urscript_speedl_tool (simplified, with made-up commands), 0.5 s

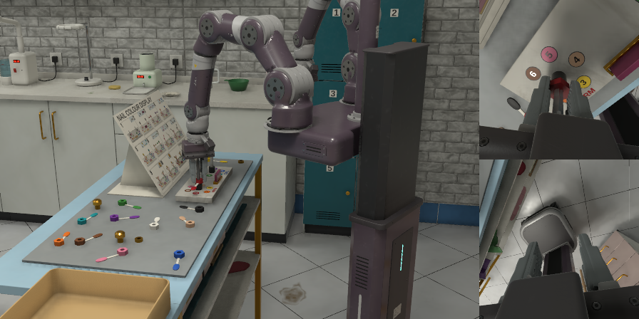R 223 453 2068, 0 100 1, 87 0 49, 48. L -136 629 1753, -1 100 0, 95 1 31, 23. Base. Camera 698, 0 31 95, 100 1 0

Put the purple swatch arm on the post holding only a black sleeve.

right: speedl(in_tool([0.000, 0.000, 0.000, 0.00, 0.00, 0.00]), a=5)
right: rq_move(126)
left: speedl(in_tool([0.001, -0.002, -0.015, 0.00, 0.00, 0.00]), a=5)
left: rq_move(156)
set_base([0.000, 0.000, 0.000])
